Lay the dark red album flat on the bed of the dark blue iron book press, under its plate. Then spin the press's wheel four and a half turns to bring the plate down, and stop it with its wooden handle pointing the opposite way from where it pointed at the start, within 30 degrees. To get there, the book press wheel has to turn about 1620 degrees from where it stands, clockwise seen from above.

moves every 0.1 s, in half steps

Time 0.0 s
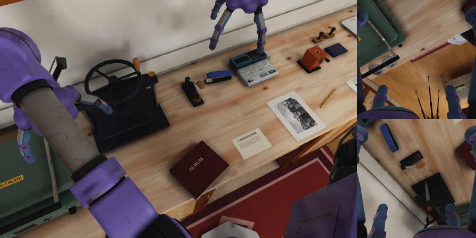C559 R548636417500600500422500437196t500390679i609500679m500609679r391500679 L428636319500600501577500563195t500610679i610500679m500390679r390500679

Rt500497498i504500498m500504498r502500500
Ri513500494m500512494r508500502
Ri514500493m500512494r517500505
Rt500499500i514500493r517500505
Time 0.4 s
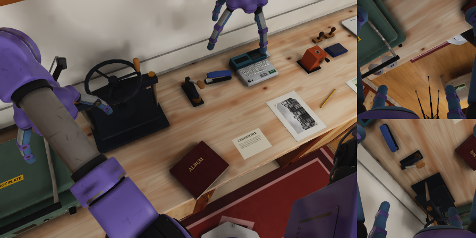C559 R548636417500600500422500437196t500388677i621500673m500620674r402500682 L428636319500600501577500563195t500610679i610500679m500390679r390500679

Ri512500492r517500503
Ri511500492r517500502
Ri510500493r517500502
Ri510500493r517500501
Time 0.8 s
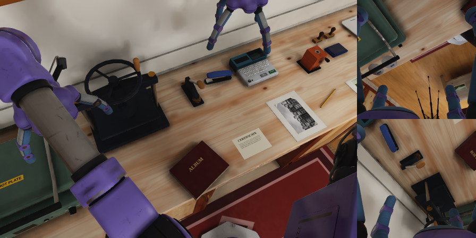C559 R548636417500600500422500437196t500387677i635500664m500622673r423500685 L428636319500600501577500563195t500610679i610500679m500390679r390500679

Rr517500500
Rr517500500
Rr517500499
Rr517500498
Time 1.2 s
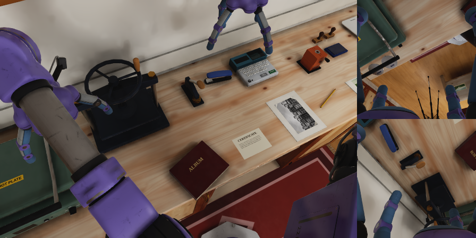C559 R548636417500600500422500437196t500387677i640500661m500622673r444500685 L428636319500600501577500563195t500610679i610500679m500390679r390500679

Rr517500497
Rr516500497
Rr516500496
R497502500498500501500r516500495
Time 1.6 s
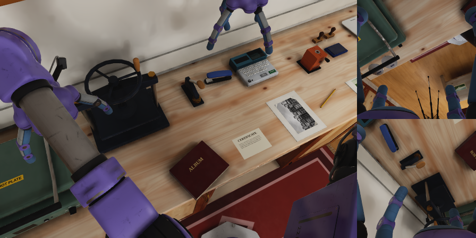C559 R548636417500600500422500437196t500387678i640500661m500622673r464500681 L428636319500600501577500563195t500610679i610500679m500390679r390500679

R493506498498498504500r516500494
R489510495498496507500r515500494
R484512492496496508500r515500493
R480514490495494511500r514500492
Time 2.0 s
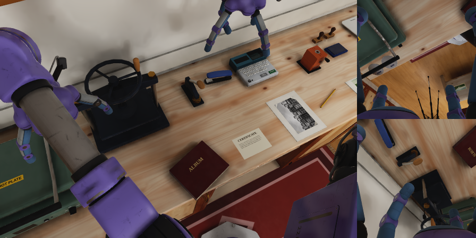C559 R545638416495600497424495435196t500387678i640500661m500622673r483500673 L428636319500600501577500563195t500610679i610500679m500390679r390500679

R475518486495494514500r514500492
R471518484493494518500r513500491
R466520480490492520500r513500491
R459520478489492523500t500499500r512500490
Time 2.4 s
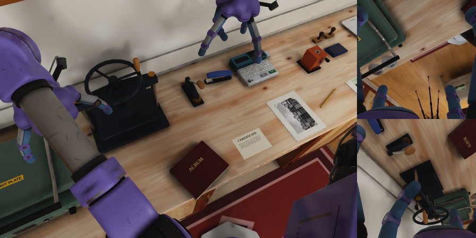C559 R538642412483598491429481432196t500387678i640500661m500622673r499500662 L428636319500600501577500563195t500610679i610500679m500390679r390500679

R454520474491494524500r512500490
R451518471490494527500t500499500r511500489
R448514466487494529500t500499500r510500489
R444512464485496533500r510500488
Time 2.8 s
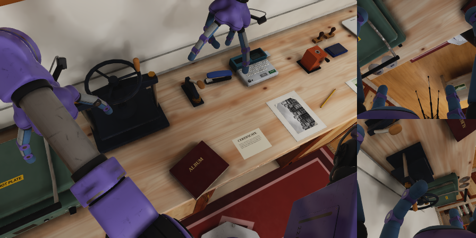C559 R526646405465592482438462431196t500386677i640500661m500622673r512500649 L428636319500600501577500563195t500610679i610500679m500390679r390500679

R440506462484498536500t500499500r509500488
R439500461483498537500r509500488
R437494462481500539500r508500487
R436488460480504540500t500499500r507500487
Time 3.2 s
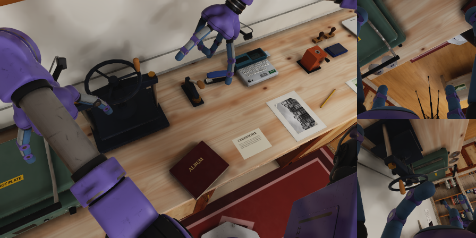C559 R512645396442576471452439437196t500385677i640500661m500622673r523500633 L428636319500600501577500563195t500610679i610500679m500390679r390500679

R437480462478508541500r505500489
R438474463478510541500r503500491
R440468469476512542500r501500493
R444464474472516540500r500500494
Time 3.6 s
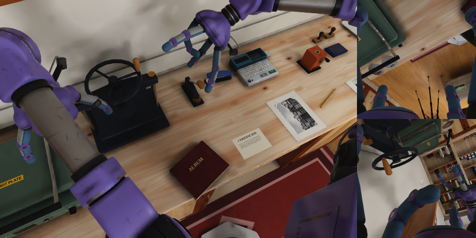C559 R498638389421551466468418452196t500384677i640500661m500622673r527500622 L428636319500600501577500563195t500610679i610500679m500390679r390500679

R450462479471518539500t500499499r500500494
R457460485470520537500r500500494
R462460493468522534500r499500495
R466462500467524529500r499500496
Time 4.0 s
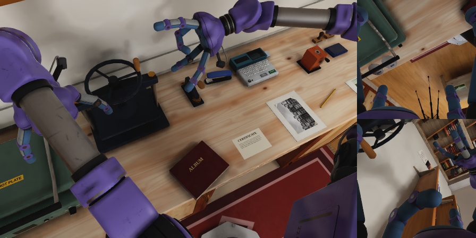C559 R490630386408526469483405473196t500383676i640500661m500622673r526500616 L428636319500600501577500563195t500610679i610500679m500390679r390500679

R471468504465526526500
R476476508464528522500r500500499
R482484513463528520500
R485494513463526514500
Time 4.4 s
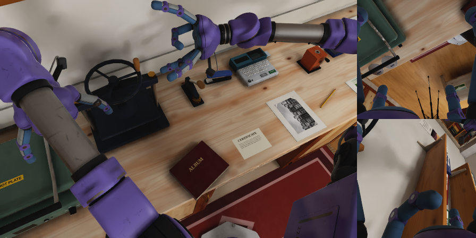C559 R484624389401502487497400505196t500383676i640500661m500622673r526500614 L428636319500600501577500563195t500610679i610500679m500390679r390500679

R489504513463526510500
R493514510462526506500
R496522508461524501500
R498530504463520497500
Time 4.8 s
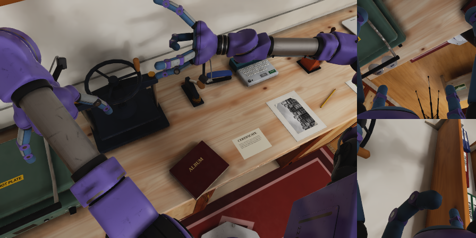C559 R482627392400498505503406533196t500383676i640500661m500622673r526500613 L428636319500600501577500563195t500610679i610500679m500390679r390500679

R500538497465518493500
R502544489466516490500
R503548483466514488500
R505552476468510486500
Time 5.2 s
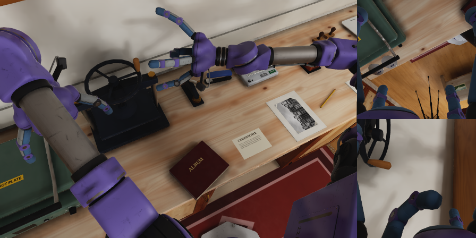C559 R483637390401508515502417556196t500383676i640500661m500622673r526500613 L428636319500600501577500563195t500610679i610500679m500390679r390500679

R505552469471508484500
R507552465473506483500
R508550460474504482500
R508550457476502481500
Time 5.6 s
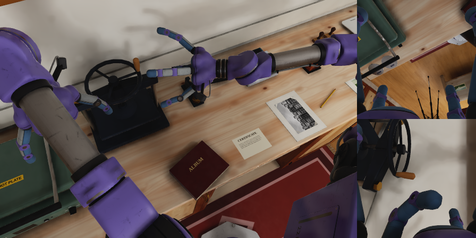C559 R485649382404523516495430571196t500383676i640500661m500622673r526500613 L428636319500600501577500563195t500610679i610500679m500390679r390500679

R508546454479500481500
R512542452483498483500
R513538453485496483500
R514532455485494483500
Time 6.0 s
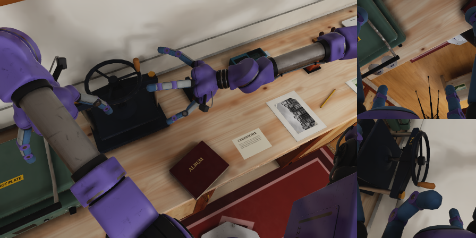C559 R488658371407536510486441580196t500383676i640500661m500622673r526500613 L428636319500600501577500563195t500610679i610500679m500390679r390500679

R512528456487494485500
R512526459489494488500
R511522465492494489500
R510518470493496490500
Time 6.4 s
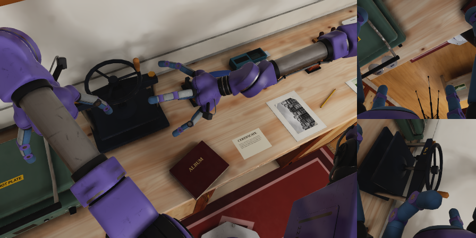C559 R490663363411545504478449583196t500383676i640500661m500622673r526500613 L428636319500600501577500563195t500610679i610500679m500390679r390500679

R510514473494496492500
R509512478495496494500
R505508484496496495500
R502504489498498497500
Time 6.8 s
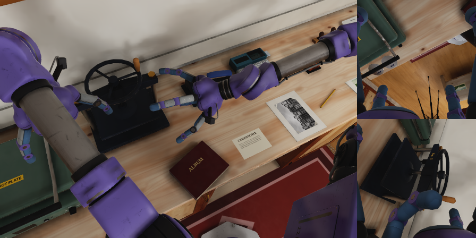C559 R492666358412548500474453584196t500383676i640500661m500622673r526500613 L428636319500600501577500563195t500610679i610500679m500390679r390500679

hold
R500502500
hold
hold
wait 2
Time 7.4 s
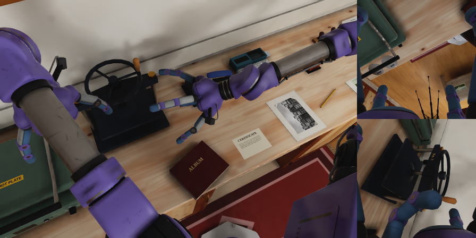C559 R492666358413549500474453584196t500383676i640500661m500622673r526500613 L428636319500600501577500563195t500610679i610500679m500390679r390500679

R502504503
R503508508500502497500
R507514512499506496500
R509522516500508493500
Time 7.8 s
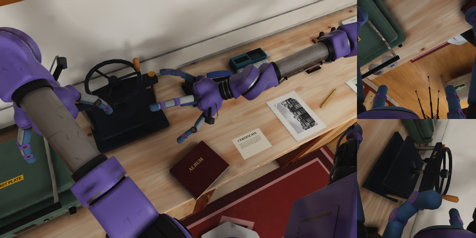C559 R493668360413550502475453585196t500383676i640500661m500622673r526500613 L428636319500600501577500563195t500610679i610500679m500390679r390500679

R511530519498510491500
R515536521500510490500
R520542520501510487500
R525550521498510484500
